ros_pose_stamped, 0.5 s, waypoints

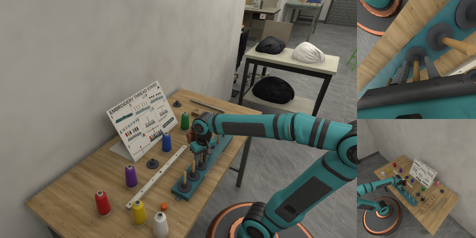R 398 -66 62, 0 0 -100, 58 81 0, 42. Base. Camera 127 733 883, 37 -74 -57, -89 -45 1
pose: {position: {x: 0.3976, y: -0.0656, z: 0.0624}, orientation: {x: 0.306, y: 0.952, z: -0.001, w: 0.003}}
gripper: {position: 0.0416}
base: {forward: 0.0000, left: 0.0000, turn_left: 0.000}

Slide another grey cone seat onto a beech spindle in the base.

pose: {position: {x: 0.4037, y: -0.0628, z: 0.1469}, orientation: {x: 0.306, y: 0.952, z: -0.001, w: 0.002}}
base: {forward: 0.0002, left: -0.0001, turn_left: 0.000}
